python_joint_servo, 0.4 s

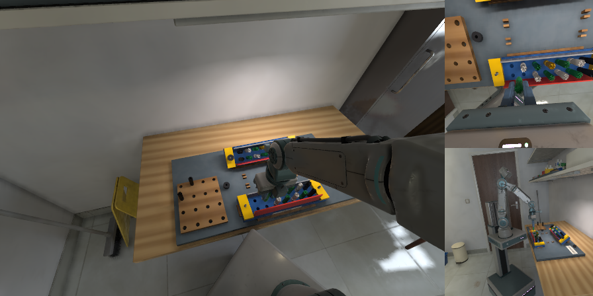R joints -52 1 -2 136 0 43 -4, 262 234 141, 0 0 -100, 80 -60 0, 16. Torso joints 483. Base. Head 40 50. Camera -18 199 670, 49 41 -77, 64 -77 0
arm.servo_j([-0.900, 0.011, -0.041, 2.375, 0.003, 0.756, -0.072])
arm.gripper.move(0.016)
torso.move(0.483)
base.move(0.000, 0.000, 0.000)
head.move(0.699, 0.877)

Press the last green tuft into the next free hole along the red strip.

arm.servo_j([-0.871, 0.035, -0.063, 2.414, -0.001, 0.694, -0.119])
arm.gripper.move(0.000)
